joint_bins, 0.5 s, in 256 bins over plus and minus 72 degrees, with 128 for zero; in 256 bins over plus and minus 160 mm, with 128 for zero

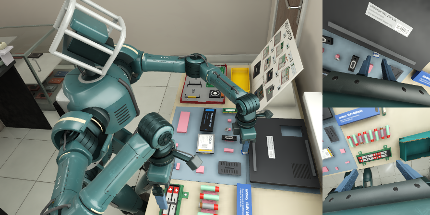R joints 114 71 -82 114 -68 115 -131, 351 -325 254, -1 0 -100, 0 -100 0, 110. L joints 86 4 -88 56 86 -89 65, 559 3 45, 0 0 -100, 22 -98 0, 31. Torso joints 267. Base. Camera 507 -690 866, -26 71 -66, 97 21 -15

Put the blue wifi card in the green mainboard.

128 128 128 128 128 128 128 255 123 127 127 126 125 132 127 72 128 128 128 128
